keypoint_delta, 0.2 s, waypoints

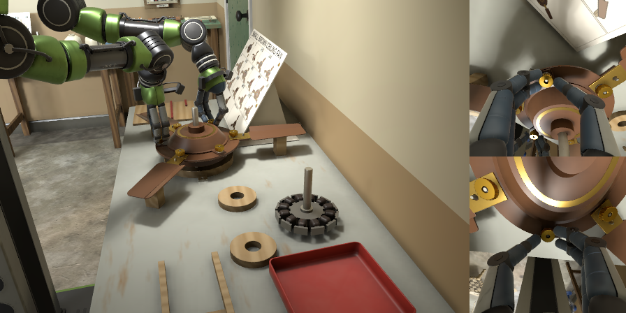R -220 434 1006, 3 100 -6, 43 -7 -90, 21, tips 0 -20 144, 12 17 146, -12 19 146. L -82 437 1113, -5 100 4, 71 6 -70, 18, tips 0 18 145, 12 -17 147, -12 -17 147. Base. Camera 526, -2 45 89, 100 4 0

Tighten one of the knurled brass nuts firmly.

R497503492478499477533500551t500499501i500502500m500501500 L499502499488499511518502492t500492497i500509497m500508497 B500500500
